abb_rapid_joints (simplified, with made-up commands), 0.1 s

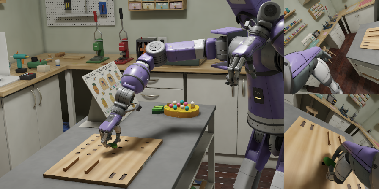R joints 107 50 -119 77 74 -25 32, 603 -307 901, 0 0 -100, 99 16 0, 8, tips 18 30 107, 19 62 108, 7 44 66, -10 42 59. L joints 96 54 -33 122 73 -115 50, 427 235 1252, 0 0 -100, -100 0 0, 96, tips 15 12 123, 21 -106 124, 4 -106 125, -13 -107 122. Torso joints 488. Base. Camera 1466 1118 1569, -57 -78 -26, -80 60 -4
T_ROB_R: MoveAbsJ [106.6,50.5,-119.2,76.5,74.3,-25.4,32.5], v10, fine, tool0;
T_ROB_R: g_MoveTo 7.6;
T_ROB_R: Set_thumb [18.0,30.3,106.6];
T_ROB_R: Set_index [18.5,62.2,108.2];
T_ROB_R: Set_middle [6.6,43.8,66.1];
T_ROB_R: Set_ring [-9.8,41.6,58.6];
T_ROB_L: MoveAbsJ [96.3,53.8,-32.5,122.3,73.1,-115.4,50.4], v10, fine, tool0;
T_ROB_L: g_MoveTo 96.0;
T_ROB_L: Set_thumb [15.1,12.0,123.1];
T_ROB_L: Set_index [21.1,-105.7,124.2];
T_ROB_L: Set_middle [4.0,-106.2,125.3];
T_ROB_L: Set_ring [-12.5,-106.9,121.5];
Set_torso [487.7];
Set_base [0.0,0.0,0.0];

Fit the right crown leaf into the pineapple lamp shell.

T_ROB_R: MoveAbsJ [110.5,60.2,-118.4,84.3,85.3,-27.4,13.1], v400, fine, tool0;
T_ROB_R: g_MoveTo 0.0;
T_ROB_R: Set_thumb [18.0,32.4,105.4];
T_ROB_R: Set_index [19.1,58.1,106.7];
T_ROB_R: Set_middle [6.5,43.7,66.4];
T_ROB_R: Set_ring [-9.7,41.0,59.0];
T_ROB_L: MoveAbsJ [96.4,53.8,-32.6,122.4,73.1,-115.4,50.5], v10, fine, tool0;
Set_base [-0.1,0.0,0.0];
